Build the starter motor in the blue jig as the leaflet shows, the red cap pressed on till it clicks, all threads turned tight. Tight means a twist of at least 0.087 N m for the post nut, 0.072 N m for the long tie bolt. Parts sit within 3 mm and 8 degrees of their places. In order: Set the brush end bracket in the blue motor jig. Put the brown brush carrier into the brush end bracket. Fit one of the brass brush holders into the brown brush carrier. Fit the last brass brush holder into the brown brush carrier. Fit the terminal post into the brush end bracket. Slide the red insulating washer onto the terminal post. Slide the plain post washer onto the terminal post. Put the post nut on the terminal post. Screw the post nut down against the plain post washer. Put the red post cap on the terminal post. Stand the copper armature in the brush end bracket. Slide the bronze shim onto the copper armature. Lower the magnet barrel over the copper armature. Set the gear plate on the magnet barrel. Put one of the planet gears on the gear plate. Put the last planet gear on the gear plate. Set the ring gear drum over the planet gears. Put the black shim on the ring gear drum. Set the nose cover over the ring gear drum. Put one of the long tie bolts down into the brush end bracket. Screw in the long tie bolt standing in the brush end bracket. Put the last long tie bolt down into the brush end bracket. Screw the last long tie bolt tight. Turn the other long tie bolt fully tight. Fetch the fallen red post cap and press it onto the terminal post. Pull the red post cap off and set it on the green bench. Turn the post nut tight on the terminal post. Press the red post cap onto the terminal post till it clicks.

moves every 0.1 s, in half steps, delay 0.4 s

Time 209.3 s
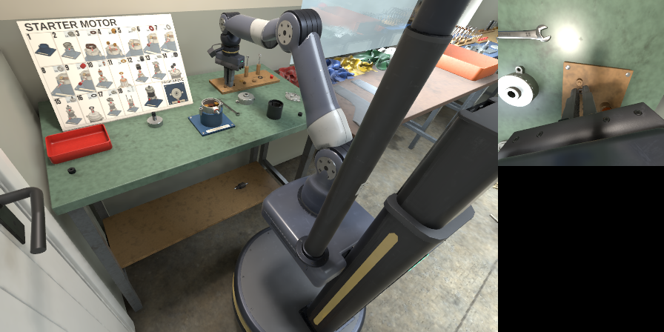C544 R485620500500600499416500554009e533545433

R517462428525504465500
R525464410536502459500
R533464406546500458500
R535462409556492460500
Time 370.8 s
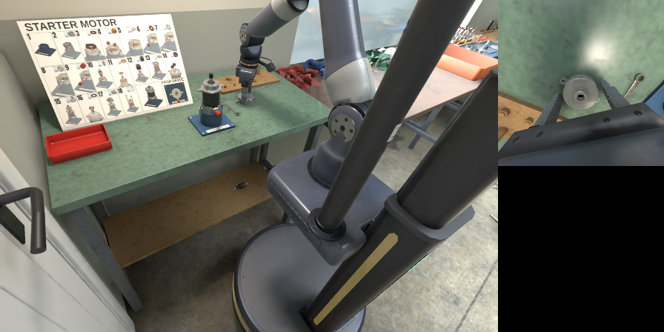C544 R504622477499600500481500402076e539505426

hold
hold
hold
hold
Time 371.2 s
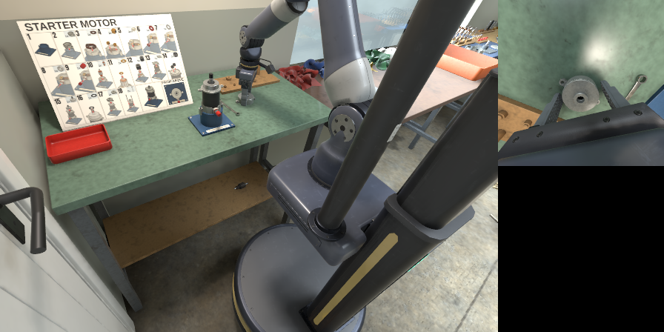C544 R504623477499600500481500402076e539506427

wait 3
R502492499
R500484497
R497466490
R489448481
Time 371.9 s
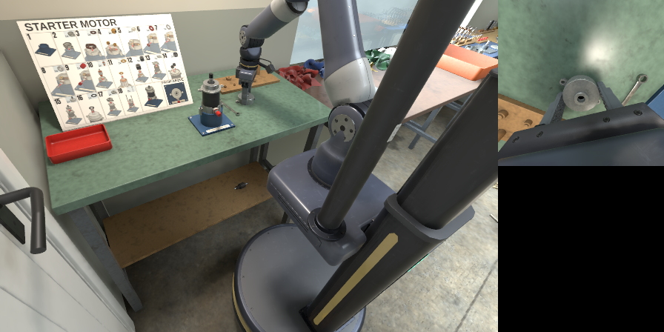C544 R504623477499600500481500402062e539506427

R478430466
R470420452
R465412443
R462410443
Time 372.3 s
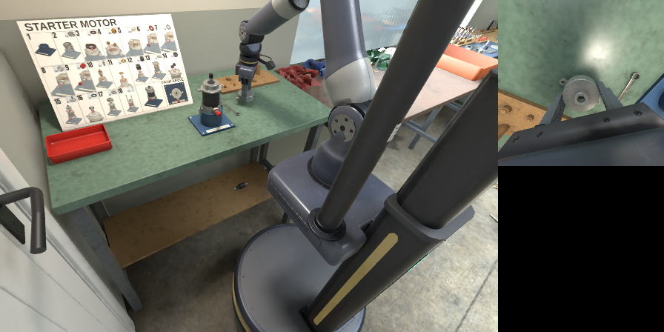C544 R503618476499600500481500402062e540504425

R460410442
R462412440
R462412440497498500500
R459414440
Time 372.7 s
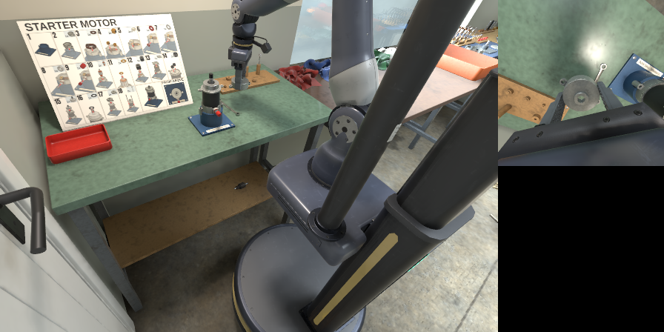C544 R496600466499600500481500402062e543497413

R457432437500496500500
R455456433500496500500
R458486436498494501500
R464508446498494501500
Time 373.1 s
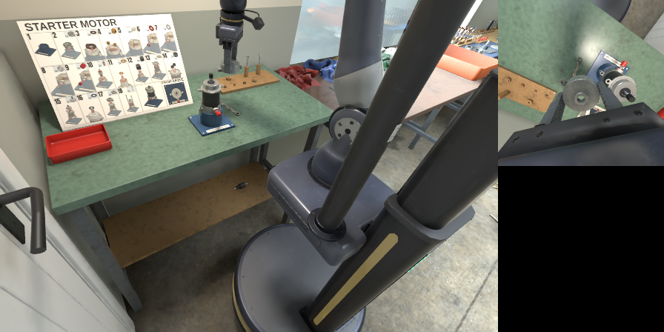C544 R487581453500600499482499402062e546492402

R477518464500496500500
R488514484500498500500
R498508494
R502502499
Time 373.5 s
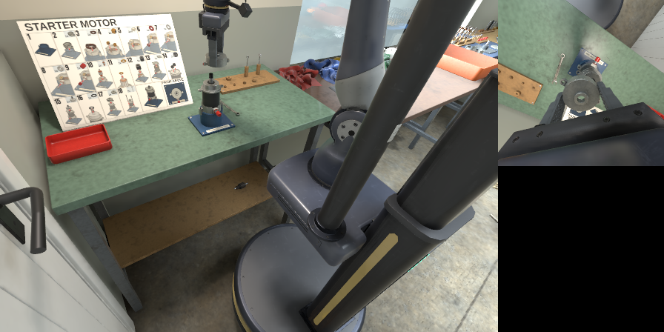C544 R477574439500600499486499401062e546491396

hold
hold
hold
hold
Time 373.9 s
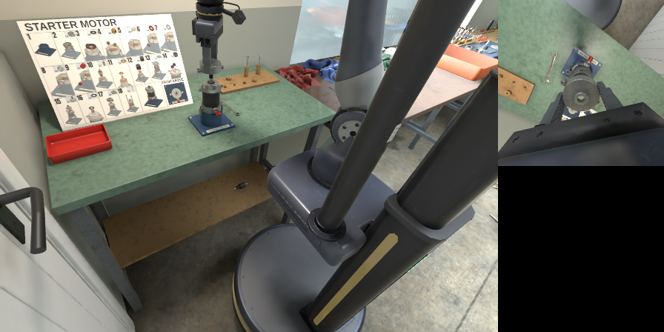C544 R474577435500600499487499401062e544491396

hold
R504498502
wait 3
R503504500
R503510500
R503518500500498500500
R503524500
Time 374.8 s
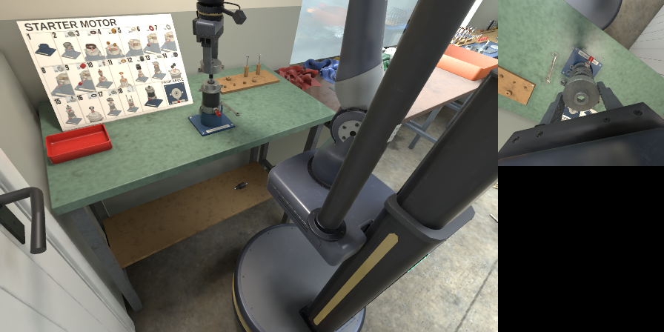C544 R475577435500600499487499401062e545491396

R501522502
R501514502
R503506500
hold
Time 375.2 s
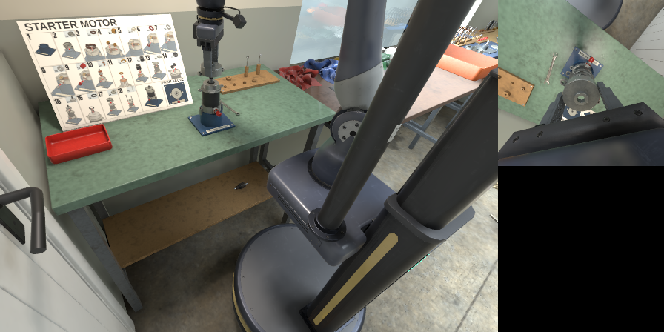C544 R475580435500600499488499401062e544491396

hold
hold
hold
hold
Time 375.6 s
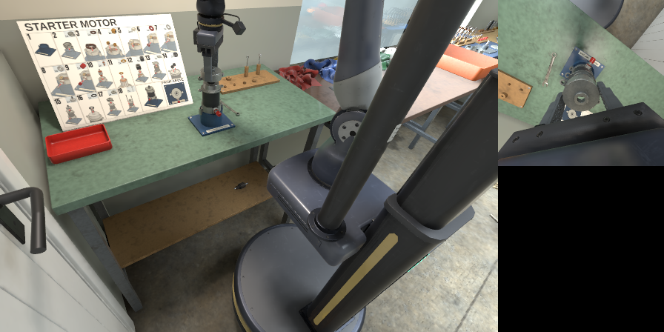C544 R475583435500600499488499401062e543492397

hold
hold
R500498500
hold
hold
R502498499
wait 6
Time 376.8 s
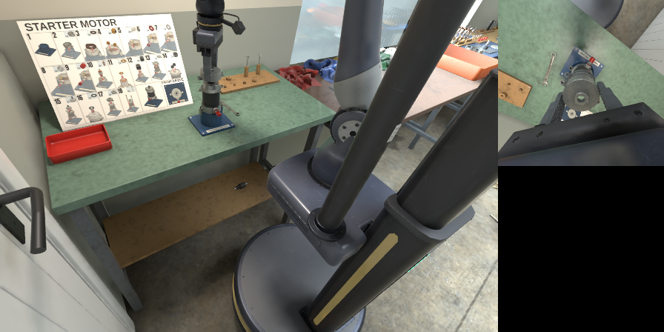C544 R474582435500600499488499401062e543492397

R503502500
R503508500500502500500
R503510500
R502508499
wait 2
R501500502
hold
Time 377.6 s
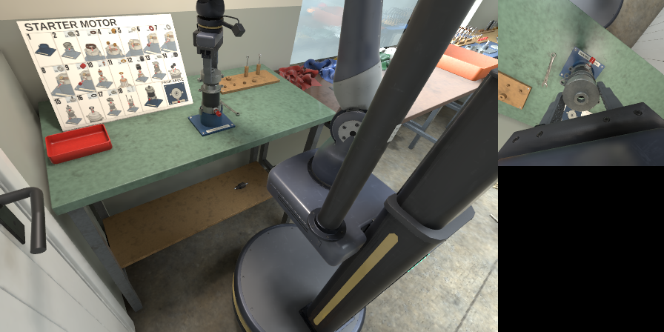C544 R475584435500600499487499401062e542492397

hold
R503508500
R502516499
R503522497
R503524497
R503518497
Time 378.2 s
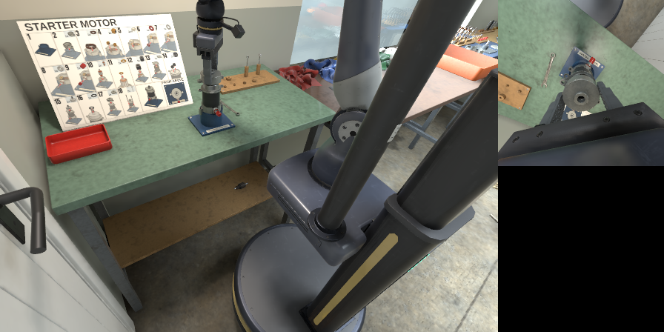C544 R475585435500600499487499401062e542492397

R502508499
hold
hold
R503500500500500500510
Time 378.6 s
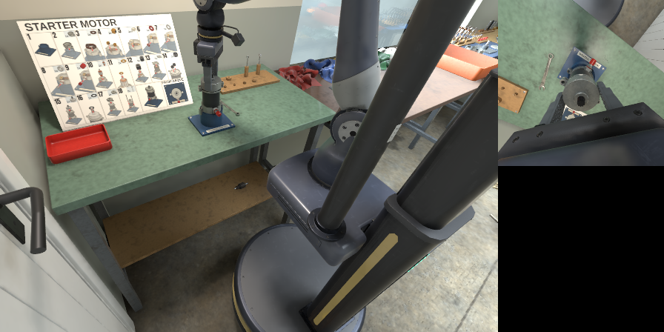C544 R475590435500600499487499401062e541493398

R503500500500500500507
R503500500
hold
R503496500
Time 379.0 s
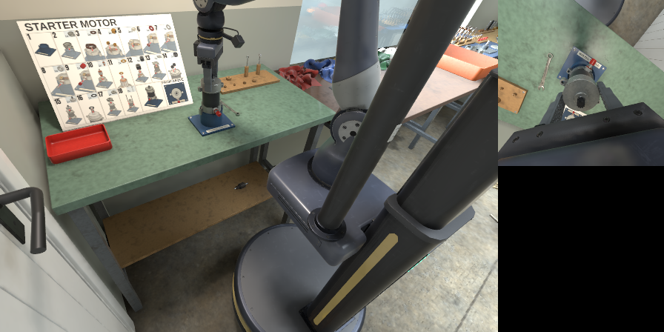C544 R475590435500600499487499401063e540493398

R503492500
R503478500
R502462499
R502450499
R503444500
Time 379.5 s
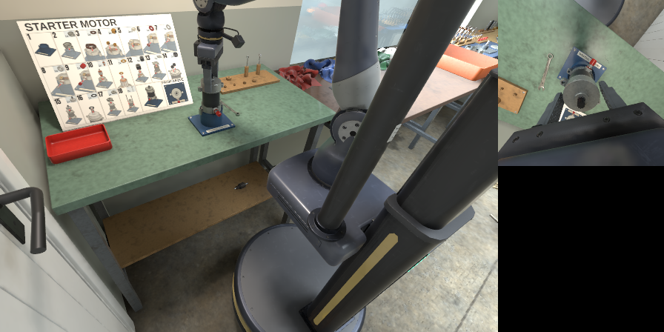C544 R475590435500600499487499401069e540493398

R503448500
R503462500
R500476500
hold
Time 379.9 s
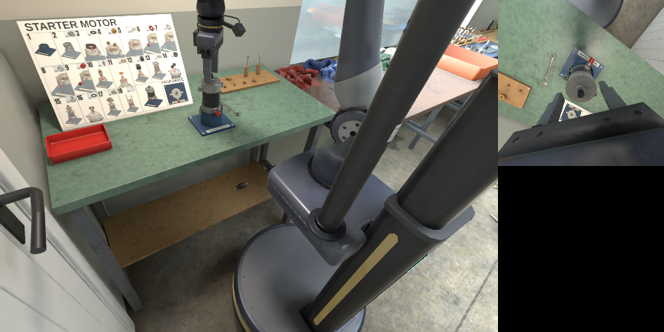C544 R475582435500600499487499401069e543492396

hold
R503500500
hold
hold
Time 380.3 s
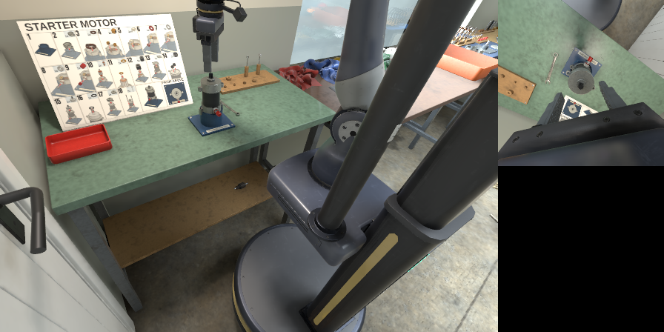C544 R475575435500600499487499401069e545491395

R507500515500500500460
R512504535500500500460
R519508562498500501460
R529512586500498500466
R533516600500496500500
R536516609500496500500
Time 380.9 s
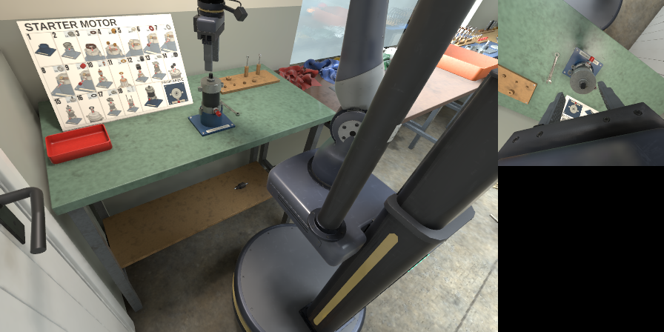C544 R476575437500600499487499401061e545491395

R536516609500496500500
R536514609500494500500
R536514606503492500500
R536516606503492500500
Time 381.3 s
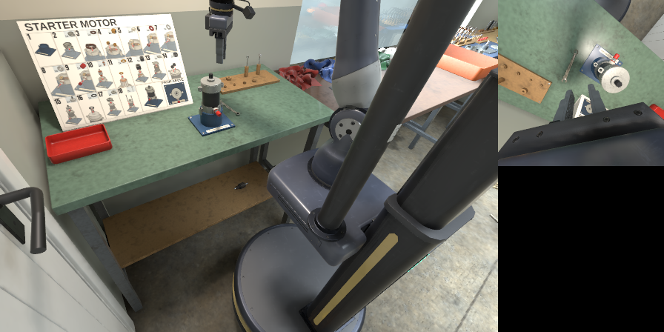C544 R481578456500600498489498401025e543493403

R536516609500490500500
R534516608500490500500
R534516608503488500500
R534516608503486500500
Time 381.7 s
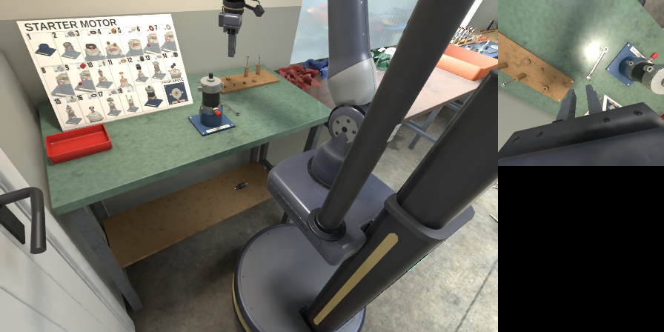C544 R488581480500600499494499400022e541499416

R536514606500486500500
R532514599500488500500
R528516582501490502500
R521518561503492500500
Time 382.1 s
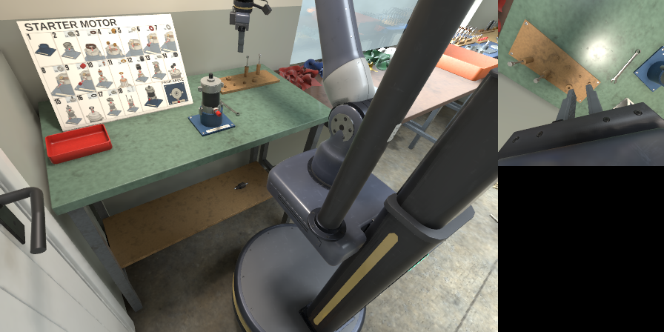C544 R496585504500600499502499400022e539509432

R512514535503494500500
R507512518
R502504506
R500500500500500500500
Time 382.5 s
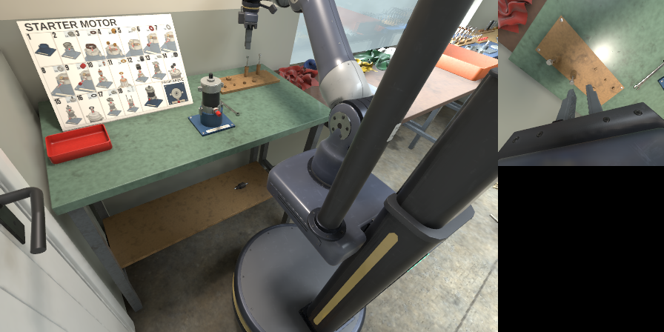C544 R502589524499600498511498401022e538524448

hold
hold
hold
hold
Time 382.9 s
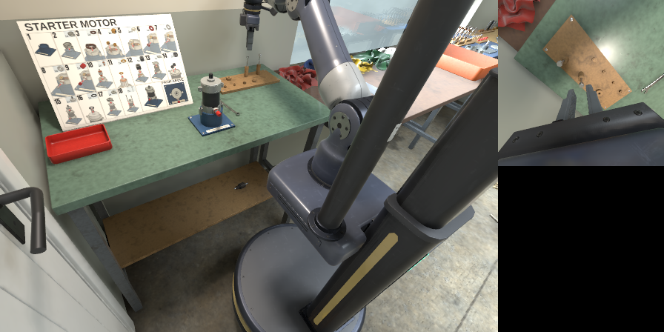C544 R503591528499600499513499401022e538530452

hold
R500498497
hold
hold
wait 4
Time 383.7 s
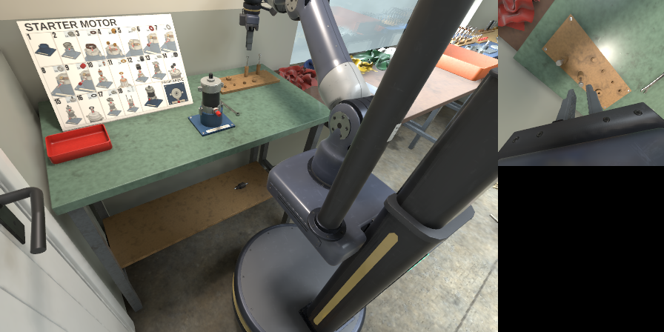C544 R503591528500600499513499401022e538530452

R502500499500508500500
R502502499500518500500
R503506497502528499500
R503508497502532499500
R502506499500530500500
R502502499500522500500
R502500499500512500500
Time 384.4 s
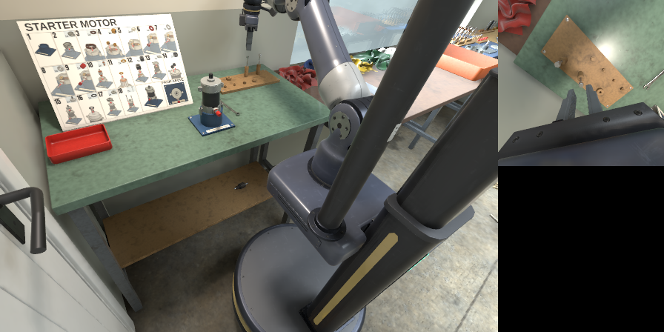C544 R503592528500600499504499400022e538530452

hold
hold
hold
hold
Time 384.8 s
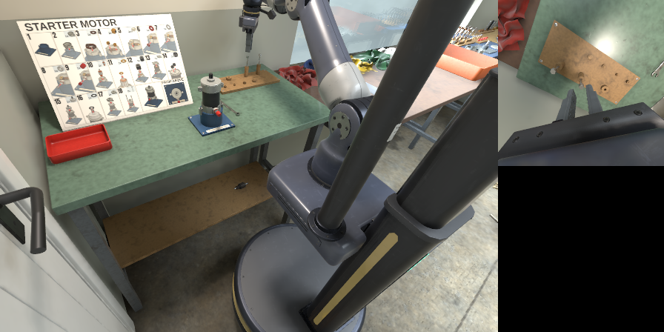C544 R503593528500600499484499401022e538530451

R499506498501498502500
R494514500501496502500
R492522499500496500500
R493528498500496500500
R496522498
R502512499
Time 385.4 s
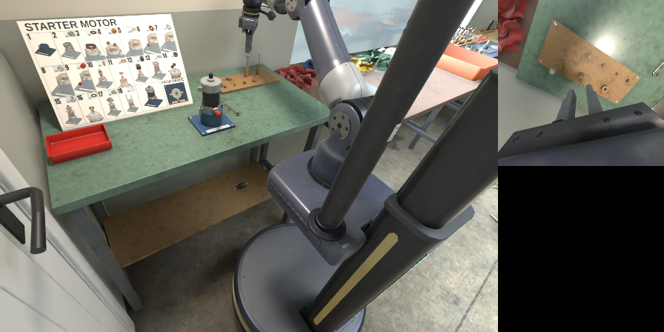C544 R502594528499600500485499401022e538530451

R502504499
hold
R502498499500498500484
hold
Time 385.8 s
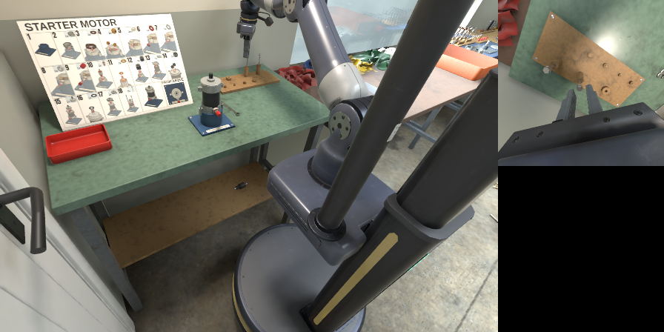C544 R501599528500600499487499401022e537531452

hold
hold
hold
hold
